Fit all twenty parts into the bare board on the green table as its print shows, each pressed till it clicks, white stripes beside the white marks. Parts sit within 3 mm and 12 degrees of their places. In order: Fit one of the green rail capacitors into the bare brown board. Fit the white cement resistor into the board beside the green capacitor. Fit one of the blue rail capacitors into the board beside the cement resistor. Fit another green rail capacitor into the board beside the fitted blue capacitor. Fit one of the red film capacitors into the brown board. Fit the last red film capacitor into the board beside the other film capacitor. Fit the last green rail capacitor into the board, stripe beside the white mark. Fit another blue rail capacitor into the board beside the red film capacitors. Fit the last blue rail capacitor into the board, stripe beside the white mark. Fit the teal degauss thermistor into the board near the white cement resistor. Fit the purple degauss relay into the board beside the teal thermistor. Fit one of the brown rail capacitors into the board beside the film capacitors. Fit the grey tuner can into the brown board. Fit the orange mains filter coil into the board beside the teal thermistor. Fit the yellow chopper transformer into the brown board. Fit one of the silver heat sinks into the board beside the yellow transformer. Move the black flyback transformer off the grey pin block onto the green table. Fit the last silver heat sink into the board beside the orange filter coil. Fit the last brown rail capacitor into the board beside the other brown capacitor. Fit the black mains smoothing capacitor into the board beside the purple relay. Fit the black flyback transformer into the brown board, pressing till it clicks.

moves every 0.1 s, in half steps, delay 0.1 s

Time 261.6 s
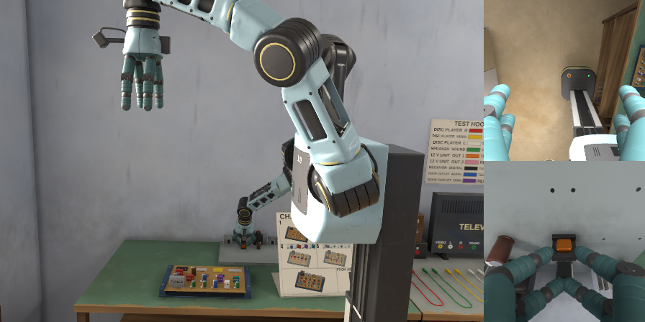C509 R506662682499586551400500498019t518483630i519518630m481504626r481494626e554569614 L454504443500600500495500600112t519566631i519434631m481434631r481566631e520481420

Ri500451459
hold
hold
R503484499
R500472496
R491466476
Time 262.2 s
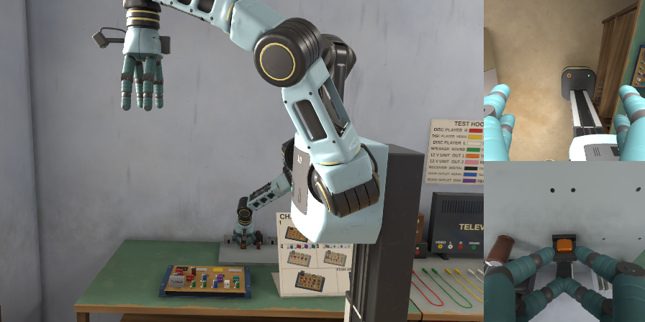C509 R506662682499586551400500498018t518483629i519518631m481504626r481495626e554569614 L454504443500600500495500600112t519566631i519434631m481434631r481566631e520481420

R480468452
R466472425
R459476402
R456480384e511490502
R458484373e507494500
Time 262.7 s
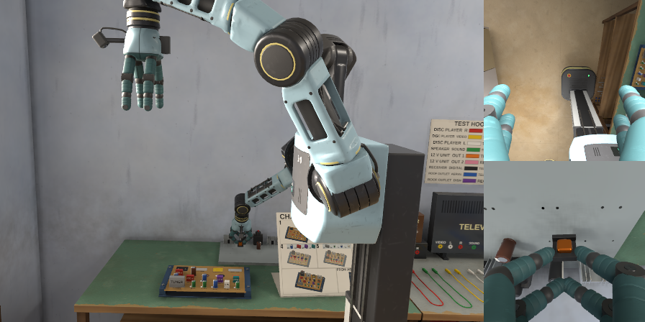C509 R501656672499586552400500498018t518483629i519518631m481504626r481495626e557564616 L454504443500600500495500600112t519566631i519434631m481434631r481566631e520481420

R464486368
R470486362
R478488360
R485488360
R493490359e497518493
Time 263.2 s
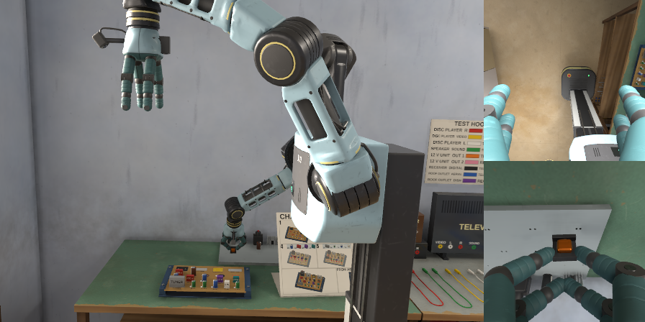C509 R495654649499585552400500498018t518483629i519518631m481504626r481495626e559564615 L454504443500600500495500600112t519566631i519434631m481434631r481566631e520480420

R502490360e495520492
R509492360e495526490
R516492364e497532486
R520494376
R522494392
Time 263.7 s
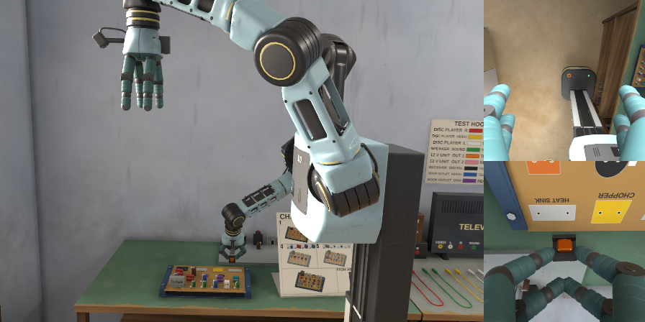C509 R495652618499585552400500498018t518483629i519518631m481504626r481495626e559569613 L454504443500600500495500600112t519566631i519434631m481434631r481566631e520480420

R521496412t501534480i500451458
R519496432
R513498456
hold
hold
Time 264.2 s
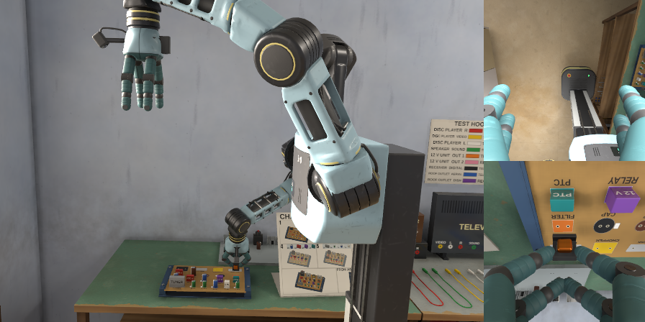C509 R499651601499586552400500498018t519483629i519518630m481504626r481495626e560574610 L454504443500600500495500600112t519566631i519434631m481434631r481566631e520481421

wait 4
R503498499
hold
hold
R502502508500496500500
R501508514500492500500
R501516517500490500500
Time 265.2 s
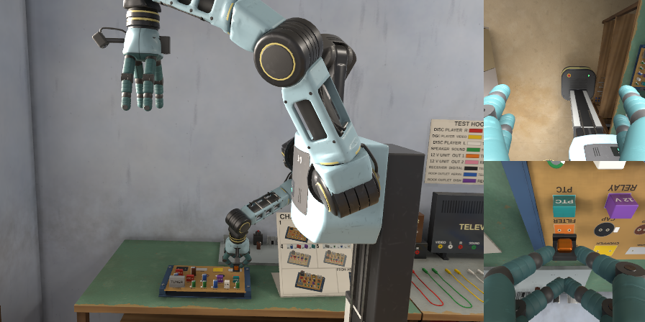C509 R499651601499586551400500498018t519483629i519518630m481504626r481495626e560575610 L454504443500600500495500600112t519566631i519434631m481434631r481566631e520481421

R502522513500490500500
R502522508
R502520504
R503516499
R502514497
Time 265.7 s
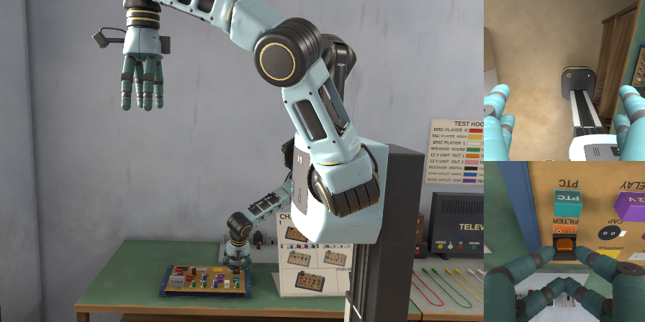C509 R499655604496586551400500492018t519483629i519518630m481504626r481495626e560574610 L454504443500600500495500600112t519566631i519434631m481434631r481566631e520481421

R501512498
R501512498
R503512499t499534480i501451457
R503512499
R503516502
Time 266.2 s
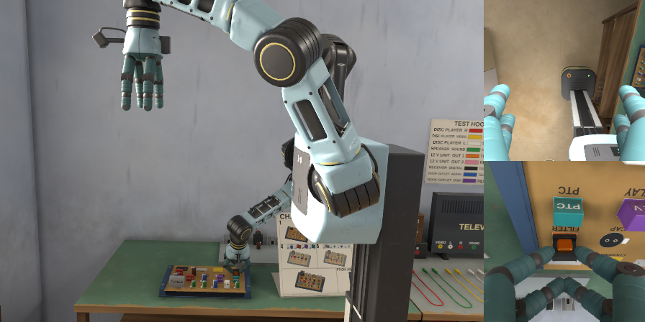C509 R499658603496586551400500492018t519483629i519517630m481504626r481495626e560575609 L454504443500600500495500600112t519566631i519434631m481434631r481566631e520481421

R503520502
R504522505
R504526505t501534479i500451460
hold
hold
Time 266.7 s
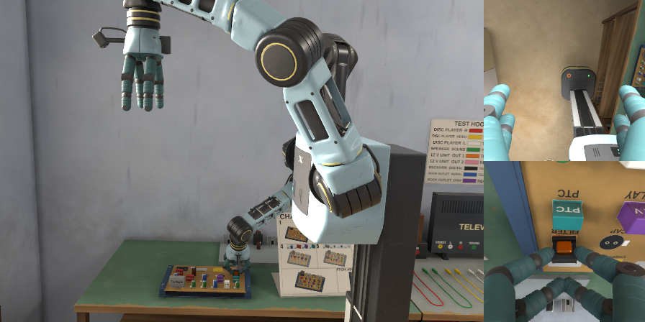C509 R499658603495586551400499492018t518483629i519517630m481504626r481495626e560576609 L454504442500600500495500600112t519566631i519434631m481434631r481566631e519481421

hold
hold
R503510502
R503500499t500527486i500459473m500473479r500527480
R503498499t500510497i500484494m500490495r500510495
R503498499t500499500i500501500m500501500r500499500
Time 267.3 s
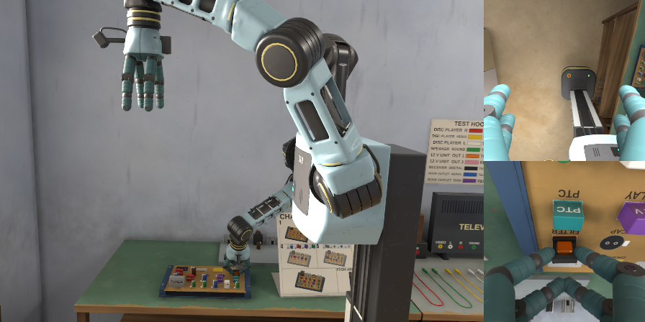C509 R499658603495586551400500492018t518483629i519517630m481504626r481495626e560576609 L454504443500600500495500600112t519566631i519434631m481434631r481566631e519481421

R503496499t500497500i500503500m500503500r500497500
R503494499t500496500i500504500m500504500r500496500
R503482499
R502466501
R497442505i500502500m500510503r500491503
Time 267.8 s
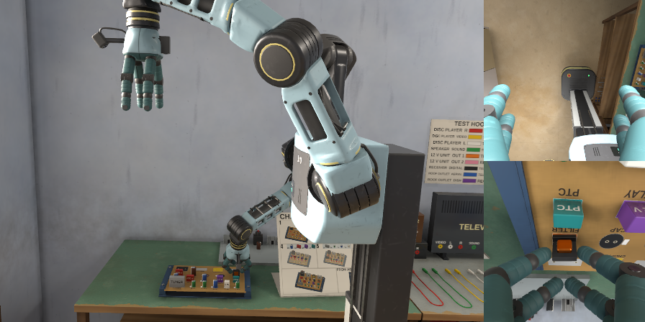C509 R499657603496586551400500492027t518479630i519522631m481508626r481490626e560575609 L454504443500600500495500600112t519566631i519434631m481434631r481566631e520481421

R488424512t500495501i500505500m500516504r500485504
R472410530m500516503r500485503
R455406550500502500500t501495501i500504500m500511502r500489502
R439410573m500506501
R432420592m500504501
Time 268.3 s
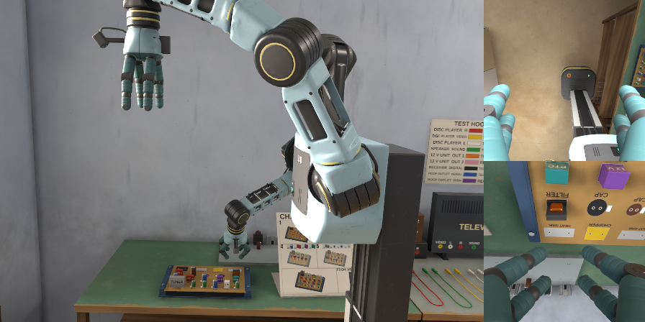C509 R495643607496586551400500492037t518473631i519527631m481524630r481476630e559567614 L454504443500600500495500600112t519566631i519434631m481434631r481566631e520481421

R434436607502502501500r500498501
R443448620e481478512
R464460631
R487470635502502501500
R519484636
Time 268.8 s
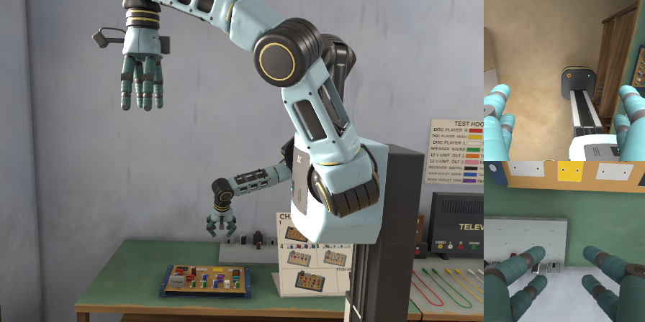C509 R482630629497586551400500493039t519472631i519528631m481528631r481472631e556562616 L454504443500600500495500600112t519566631i519434631m481434631r481566631e520481421

R548494633e546526479
R575506622503502499500e561534469
R596512611e568546458
R611518599e569552449
R621522589503502499500e569552441
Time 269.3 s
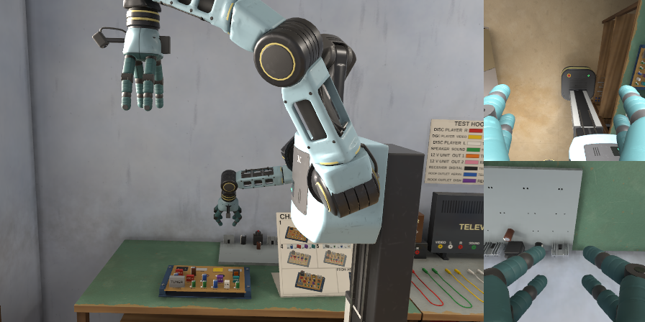C509 R488629653497586550400500494039t519472631i519528631m481528631r481472631e565567613 L454504443500600500495500600112t519566631i519434631m481434631r481566631e520481420

R629528577e562552437
R631532569e559536442
R634536561503502499500e551532444
R637538556e544526447
R637540552503504499500e539522451
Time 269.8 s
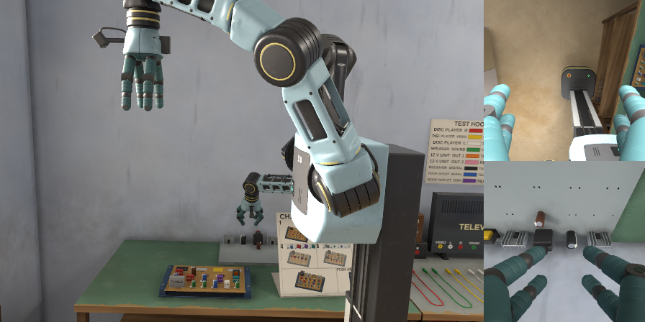C509 R514634672497586550400499495039t519472631i519528631m481528631r481472631e578575602 L454504443500600500495500600112t519566631i519434631m481434631r481566631e520481421

R638542547e528526454
R635548543e521522461
R631552539
R618556533501502498500
R604554526
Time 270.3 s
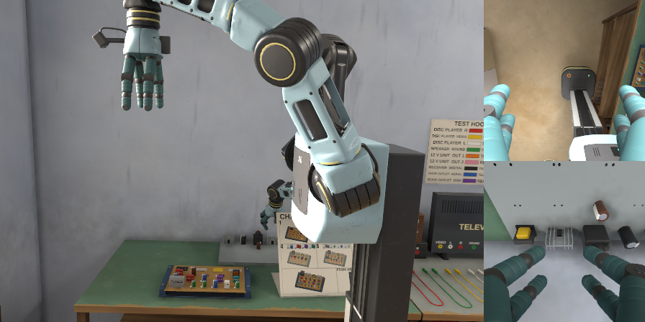C509 R540643683498586551400499496039t519472631i519528631m481528631r481472631e584580593 L454504443500600500495500600112t519566631i519434631m481434631r481566631e519481421

R582550520
R561544512
R536530506
hold
hold
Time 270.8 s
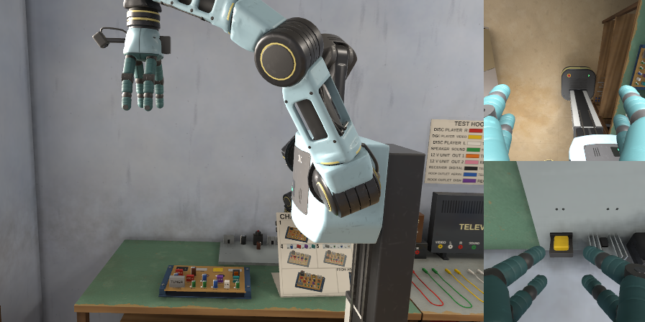C509 R556653687498586551400500497039t519472631i519528631m481528631r481472631e584580592 L454504443500600500495500600112t519566631i519434631m481434631r481566631e519481421

hold
hold
R502500508
R502500523
R502504539
R501506548
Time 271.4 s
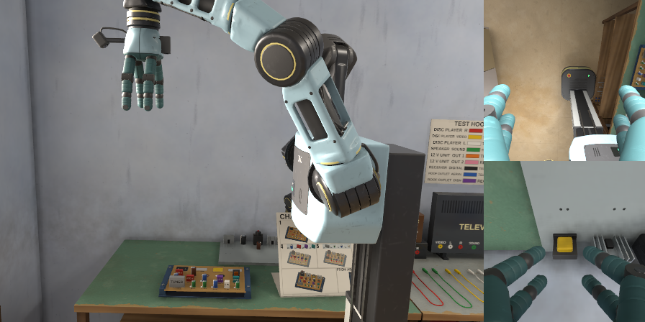C509 R557654689499586551400500497039t519472631i519528631m481528631r481472631e583580594 L454504443500600500495500600112t519566631i519434631m481434631r481566631e519481421

R502512546
R502518539
R501522524
R502520513
R502514501
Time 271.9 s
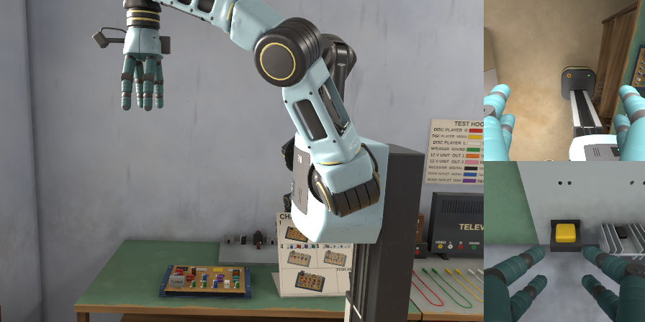C509 R557657698498586551400500497039t519472631i519528631m481528631r481472631e574580601 L454504444500600500495500600112t519566631i519434631m481434631r481566631e520481420

hold
hold
Rt500504500i500496500m500496500r500504500
Rt500509498i500486497m500485496r500515496
Rt500503500i500497500m500496500r500504500
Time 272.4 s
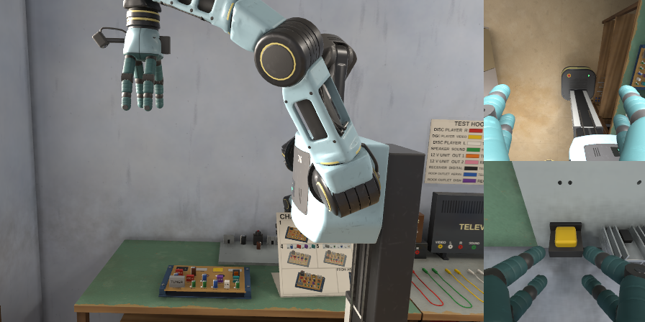C509 R557659698499586551400500497038t519473631i519527631m481527631r481473631e572580601 L454504443500600500495500600112t519566631i519434631m481434631r481566631e520481420

Rt500508498i500487496m500487496r500513496
Rt500517494i500475490m500479491r500522491
Rt500528487i500459477m500464478r500537478
Rt500534481i500452466m500464472r500537471
Ri500452465m500471478r500529477
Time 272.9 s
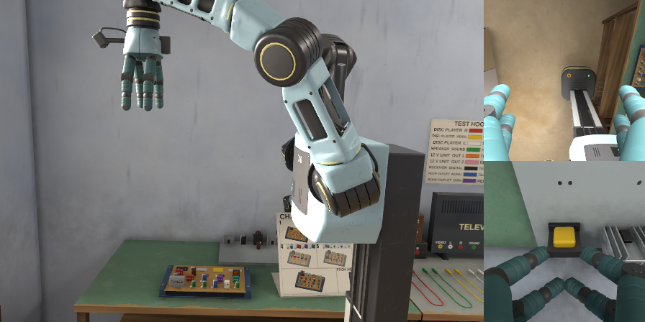C509 R557659698499586551400500497029t519478630i519523630m481506624r481495625e572580601 L454504443500600500495500600112t519566631i519434631m481434631r481566631e519481420

Rt499536481i500449462m500469476r500531475
hold
Rm500469475
hold
hold
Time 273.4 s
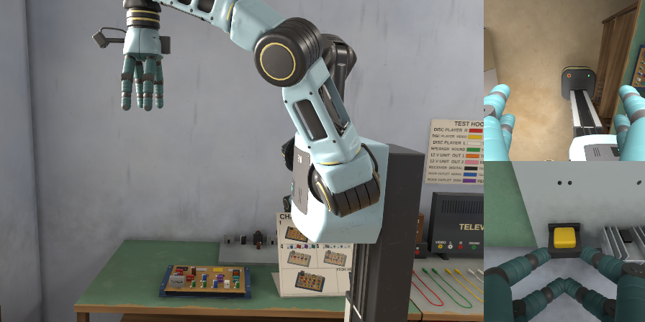C509 R557659698499586551400500497028t518479629i519523630m481505625r481495625e572580601 L454504443500600500495500600112t519566631i519434631m481434631r481566631e520481420

R503486499
R501470498
R497446493
R487428483
R469418462
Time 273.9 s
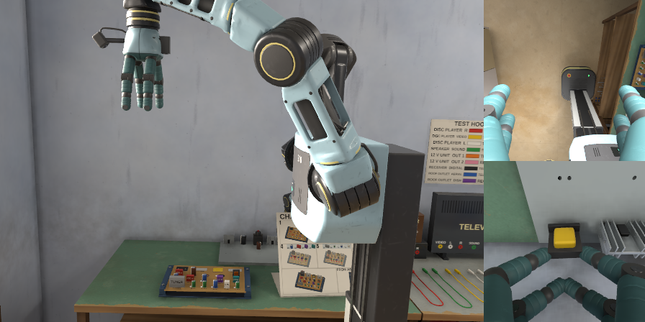C509 R557657698499586551400500497028t518479629i519523630m481504625r481495625e574579601 L454504444500600500495500600112t519566631i519434631m481434631r481566631e519481420

R451418439e555500456
R433428419e542520446
R419440406
R411456396
R406470393
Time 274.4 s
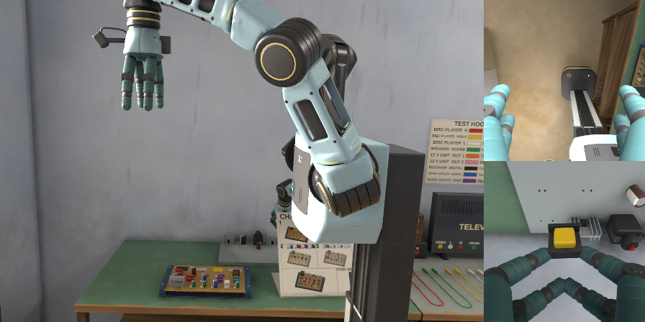C509 R547641686499586551400500497028t518479629i519523630m481504625r481495625e585579593 L454504443500600500495500600112t519566631i519434631m481434631r481566631e519481421

R406482390
R404490389t501535481i499449461r500531473
R404496389
R404502389
R402506388499500502500
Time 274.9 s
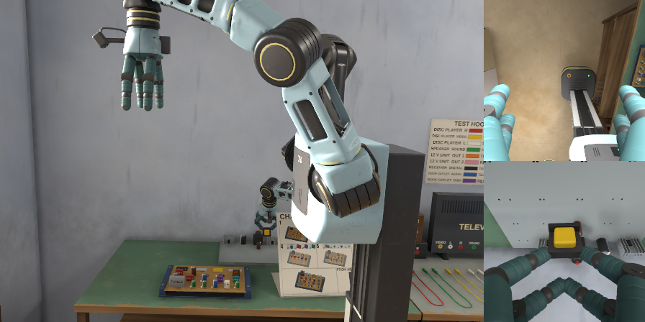C509 R528637664499586552400501497028t518479629i519523630m481504625r481495625e586584586 L454504443500600500495500600112t519566631i519434631m481434631r481566631e519481421

R402510388
R404514389
R404516389
R404520389
R406522390
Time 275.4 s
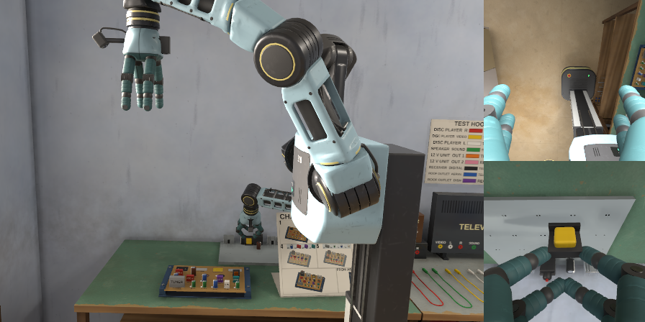C509 R509639642499585552400500498028t519479629i519523630m481504625r481495625e580591583 L454504443500600500495500600112t519566631i519434631m481434631r481566631e519481421

R407526391
R410528395
R418528405
R428526415
R443520432
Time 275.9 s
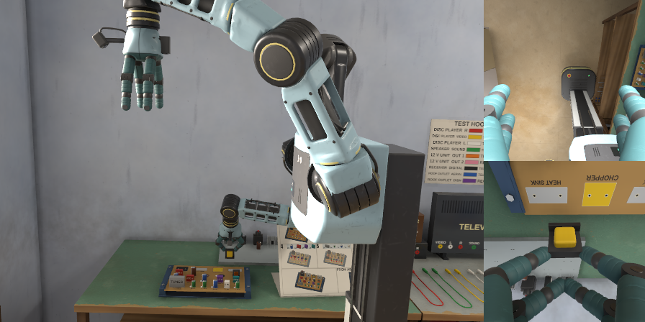C509 R490645621499586552400500498028t519479629i519523630m481504625r481495625e567599581 L454504443500600500495500600112t519566631i519434631m481434631r481566631e520481421

R455514447
R474506465i499449460
hold
hold
R501500498
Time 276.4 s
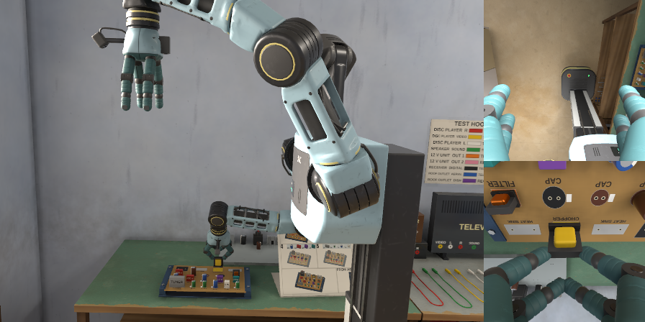C509 R482648610499586552400500498028t519479629i519523630m481504625r481495625e559602578 L454504443500600500495500600112t519566631i519434631m481434631r481566631e520481421

hold
hold
R501500510500498500500
R501502522500496500500
R501510533500494500500
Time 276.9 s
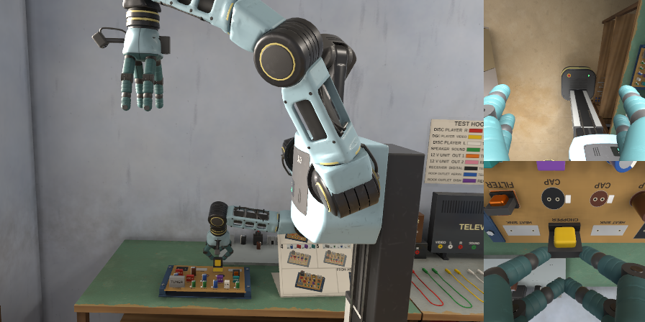C509 R482648611499586551400500497028t519479629i519523630m481504625r481495625e559602578 L454504443500600500495500600112t519566631i519434631m481434631r481566631e520481421

R500516535500494500500
R500522526
R502524513
R502520504
R503516499
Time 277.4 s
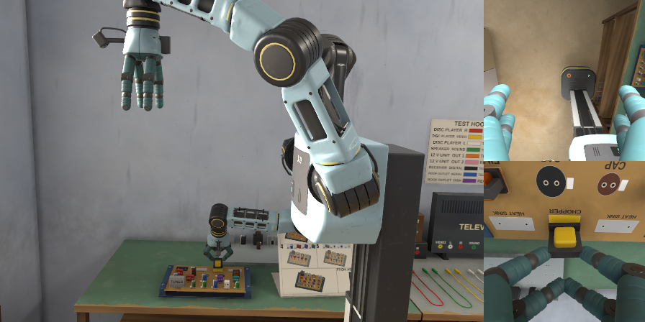C509 R481652616497586551400500494028t519479629i519523630m481504625r481495625e559601580 L454504443500600500495500600112t519566631i519434631m481434631r481566631e520481421

R501512498t500535482i499449460
R501512498
R503512499i499449460
R503512499i499449460
R503516499
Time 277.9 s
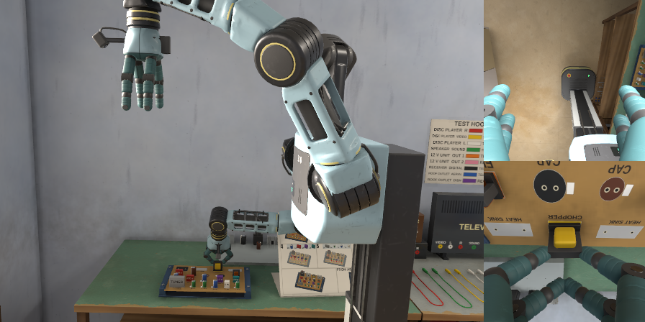C509 R481655616497586551400500494028t519479629i519523630m481504625r481495625e559602579 L454504443500600500495500600112t519566631i519434631m481434631r481566631e520481421

R503520502i499449460
R503524502i499449460
R503526502t500536480i500449462
R502528504
R502526504
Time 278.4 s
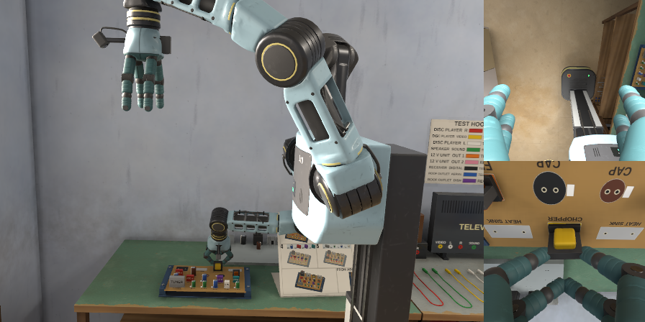C509 R481655616496586551400499494027t518479629i519523630m481504625r481495625e558602579 L454504442500600500495500600112t519566631i519434631m481434631r481566631e519481421

hold
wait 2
R502512501
R503500499t501528487i500458475m500475482r500525481
R501498498t500510497i500484495m500491495r500509495
R501498498t500499500i500501500m500501500r500499500
